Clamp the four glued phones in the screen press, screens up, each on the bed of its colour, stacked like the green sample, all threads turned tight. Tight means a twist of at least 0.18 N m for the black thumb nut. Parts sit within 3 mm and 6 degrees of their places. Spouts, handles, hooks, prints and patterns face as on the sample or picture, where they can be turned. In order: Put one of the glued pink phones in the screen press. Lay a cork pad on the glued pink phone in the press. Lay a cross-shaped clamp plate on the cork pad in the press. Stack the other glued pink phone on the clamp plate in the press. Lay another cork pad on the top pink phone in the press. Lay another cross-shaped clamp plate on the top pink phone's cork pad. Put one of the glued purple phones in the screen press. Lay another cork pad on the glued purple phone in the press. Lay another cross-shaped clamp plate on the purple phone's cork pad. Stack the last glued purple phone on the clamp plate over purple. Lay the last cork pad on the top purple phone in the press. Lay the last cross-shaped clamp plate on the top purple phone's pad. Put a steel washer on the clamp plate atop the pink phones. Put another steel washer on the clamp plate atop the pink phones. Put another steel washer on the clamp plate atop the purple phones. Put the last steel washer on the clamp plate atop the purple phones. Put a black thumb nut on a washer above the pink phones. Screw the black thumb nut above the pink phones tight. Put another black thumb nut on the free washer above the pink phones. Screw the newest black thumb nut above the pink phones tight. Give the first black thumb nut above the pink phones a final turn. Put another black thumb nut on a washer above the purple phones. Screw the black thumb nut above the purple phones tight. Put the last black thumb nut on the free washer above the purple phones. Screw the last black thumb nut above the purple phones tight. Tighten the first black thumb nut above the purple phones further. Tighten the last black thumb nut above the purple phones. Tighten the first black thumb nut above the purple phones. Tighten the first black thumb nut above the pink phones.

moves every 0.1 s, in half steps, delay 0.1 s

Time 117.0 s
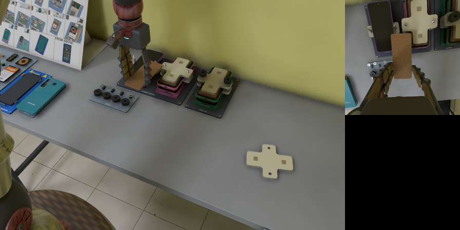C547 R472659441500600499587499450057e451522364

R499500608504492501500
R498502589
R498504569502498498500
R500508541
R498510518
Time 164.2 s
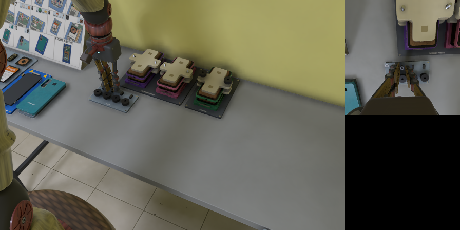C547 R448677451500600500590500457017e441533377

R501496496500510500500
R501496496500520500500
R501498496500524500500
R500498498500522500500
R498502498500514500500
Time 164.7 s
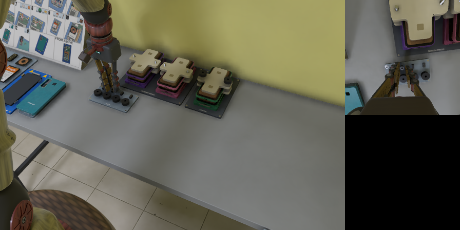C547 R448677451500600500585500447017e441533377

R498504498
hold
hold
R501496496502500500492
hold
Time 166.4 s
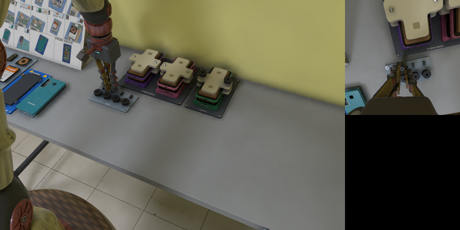C547 R448677451500600501582501442009e441532377

R508422502
R519422508498498500500
R547446518498494500500
R574474527500490500500
R590494530500488500500
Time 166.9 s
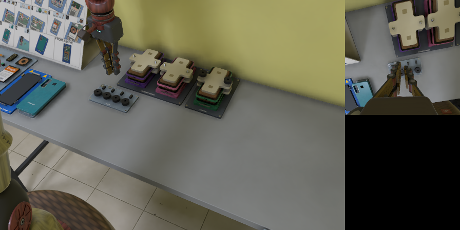C547 R452660452500600501583500444009e442525371

R592498531500486500500
R590496530500486500500
R590496530500488498500
R590496530500490498500
R588498530502492498500
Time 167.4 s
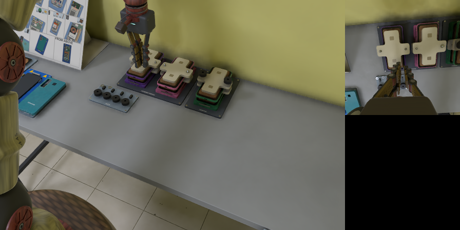C547 R477660462500600500589500454009e453532376

R580502526502494500500
R567506522
R542512515
R518516504
R502510498
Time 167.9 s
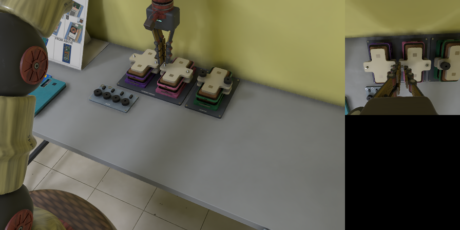C547 R493662468499600500590501457009e463540381

hold
R501496496500500498500
hold
hold
hold
R498498498
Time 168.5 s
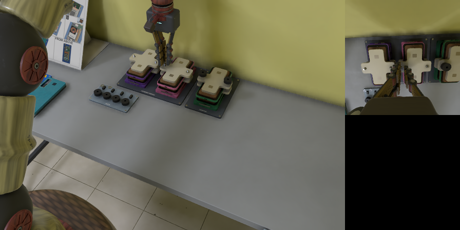C547 R493663468500600500590500457009e463541382

R498502498
R498504498
R500502498
R500500498
R500502498
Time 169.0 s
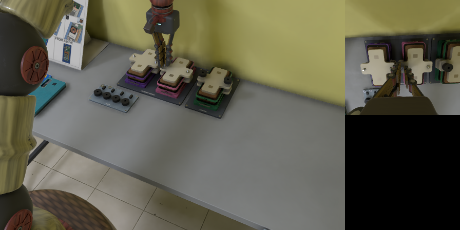C547 R493664468500600500590500457009e463541382

hold
R501500496
hold
hold
R500496498500500500510
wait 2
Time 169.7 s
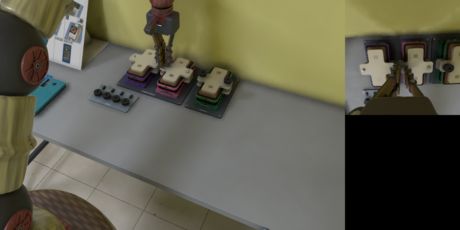C547 R493665468500600500590500457009e463542383

hold
hold
hold
hold
R498496498
hold
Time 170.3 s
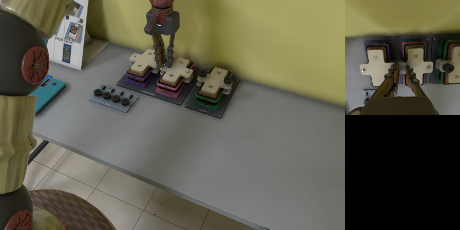C547 R493665468500600500590500457019e463542383

R498496498
hold
hold
R501488496
R499476496
R489458496
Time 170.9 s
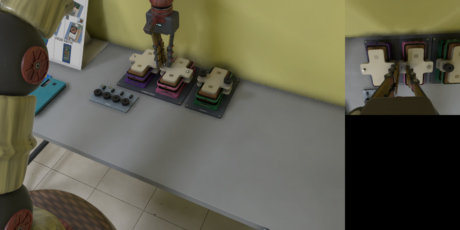C547 R493664468500600500590500457019e463542383

R473452491502500500500
R446462485504500499500
R421482476507500497496
R405496475514500493500
R405496475520500490500
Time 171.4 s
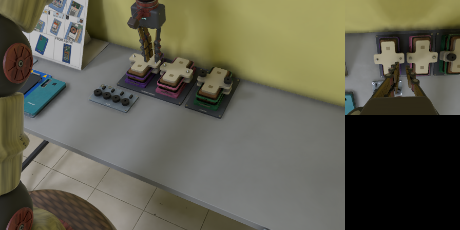C547 R480657465502600504590500457019e457533377

R405496475525500489500
R407496473525500489500
R407498475525500489500
R411504478525500489500
R430526482522500490500
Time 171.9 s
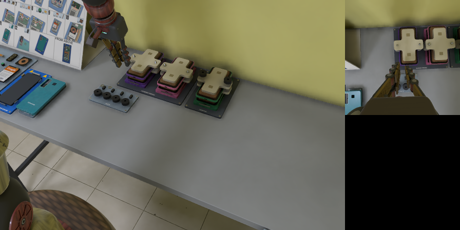C547 R459658460512597523590499457015e442522365

R452552484518500493500
R477570491
R493570494504500501500
R500554498
R501534496
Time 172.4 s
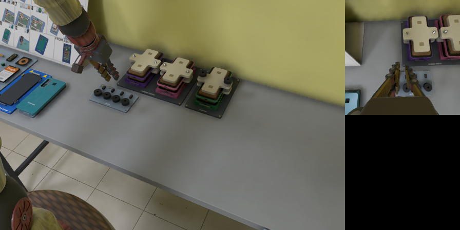C547 R448672457516592534590500457015e435527365

R501510496
hold
hold
hold
R500498498
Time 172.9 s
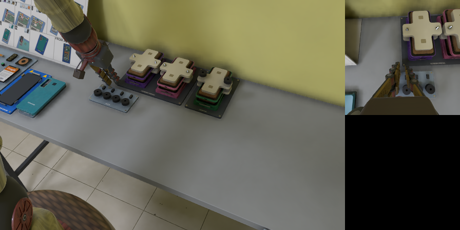C547 R448675457516592535590501457015e435530367

hold
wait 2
R501500496
R501504496
R501508496
R500508498
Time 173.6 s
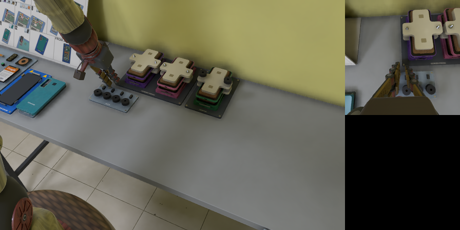C547 R448676457516592535590501457015e435531367

hold
hold
hold
R505500495
R509500494
R514500493
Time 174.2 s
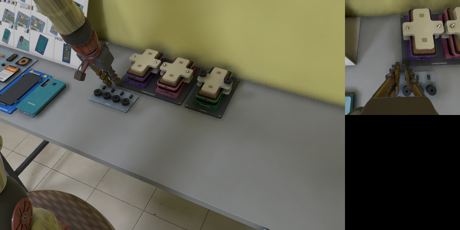C547 R448677457516592535590501457015e436531368

R516502493
R516502491
R514500491
R515500489
R514500491
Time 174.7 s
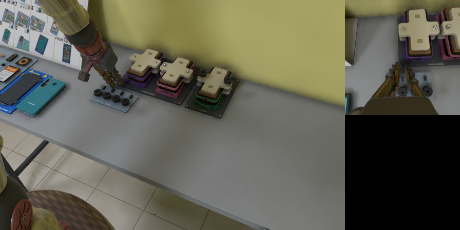C547 R452677456516592535590501457015e437531367

R510500492
hold
hold
hold
R501496494
R501492496
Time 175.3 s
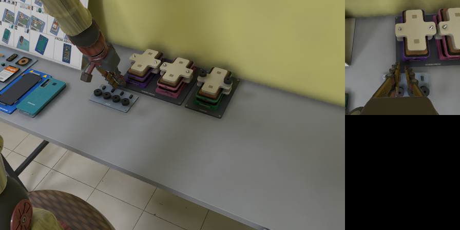C547 R453677456516592535590501457015e438531367

R504490501
R505490507
R506494509
R506498509
R505498505
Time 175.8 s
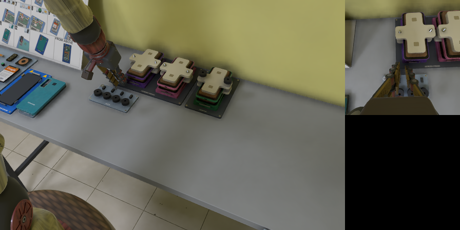C547 R454676457516592535590501457015e438530368

hold
hold
hold
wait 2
R503500496
R503504496
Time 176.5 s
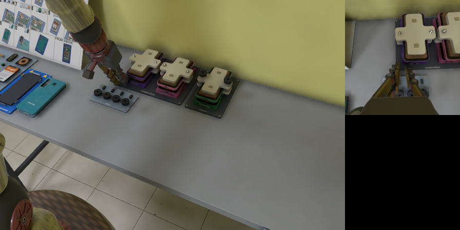C547 R455676458516592535590500457015e439531368

R503508496
R500508498
R499502496
R497498493
R496496491
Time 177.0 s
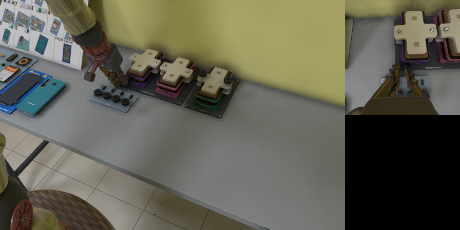C547 R455678458516592535590500457015e439532369

R496498489
hold
hold
hold
hold
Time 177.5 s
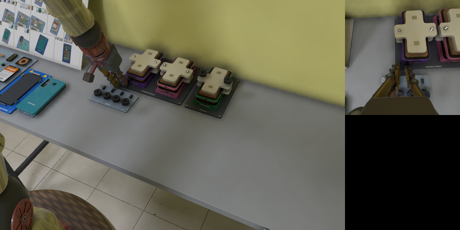C547 R454678457516592535590501457015e439532368

hold
hold
R499496494
R499494494
R500492492
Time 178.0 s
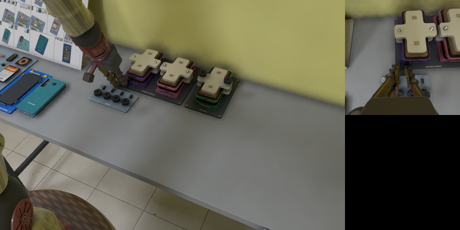C547 R454678457516592535590501457015e439532368

R500492492
R500494492498500500500
R501494494489500504500
R503496496480500508500
R502500498475500511500
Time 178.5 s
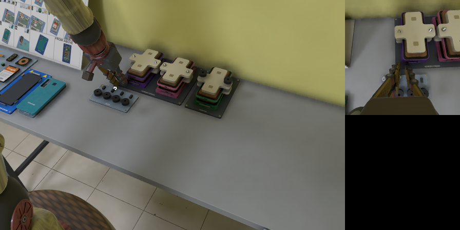C547 R454676457516593533590500457015e439530369

R500500500477498512500
R497496495486498509500
R498494491
R498496489
R499498494
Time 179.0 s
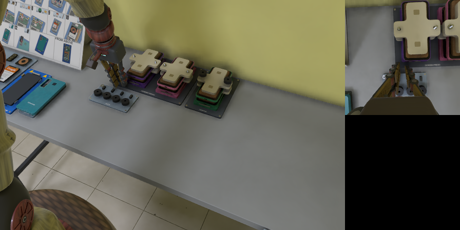C547 R454677456508598518590500457015e441530375

R499500496
R499498496
R499496496
R499496494
R499496494
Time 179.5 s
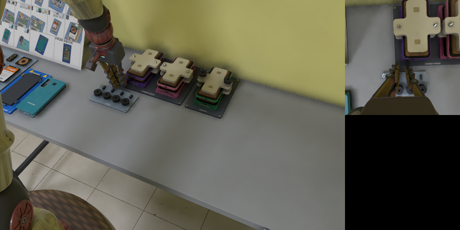C547 R454677456508598519590501457015e441530374

hold
hold
R500498498
R502498500
R504498503
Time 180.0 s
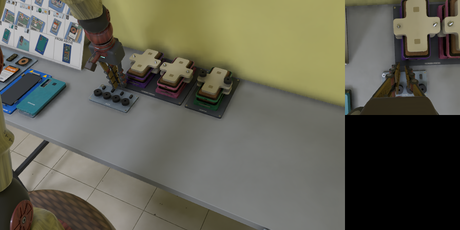C547 R454677456508598519590501457015e441530374

R505496505
R505494505
hold
Re500500520
R500496500
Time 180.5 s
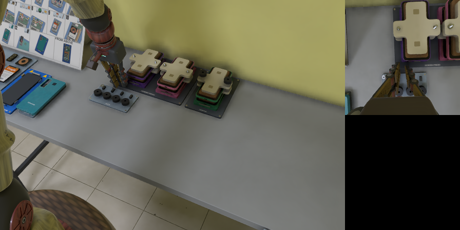C547 R455677457508598519590501457015e442531375

hold
hold
hold
R499490496
R497486493496500501508
R488482489480500508500
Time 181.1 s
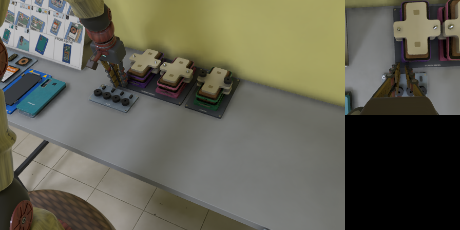C547 R454677457508598519590501457015e442530376

R478486485466500516500
R476490487473500515500
R482498488486500509500
R490496490495500503500
hold
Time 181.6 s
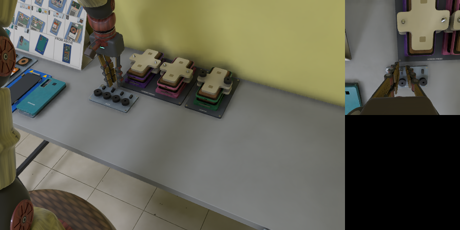C547 R450675455500600501590500457023e442532379

hold
hold
hold
hold
hold
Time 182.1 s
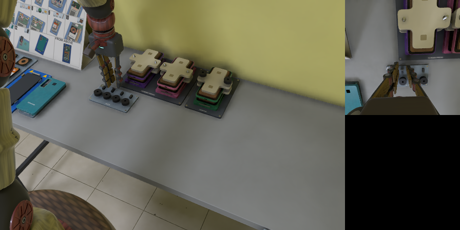C547 R450675454500600500590500457023e442532379

R500500498
R498506498
R498512498
R500512498
R500510498
R501508496
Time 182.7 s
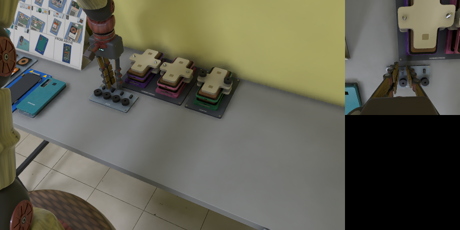C547 R450677454500600500590500457023e442534380

hold
hold
hold
R500496498500500500486
hold
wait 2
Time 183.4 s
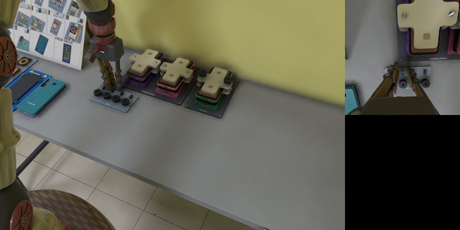C547 R450679454500600500590500457023e442534381

hold
hold
hold
hold
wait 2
R500490498
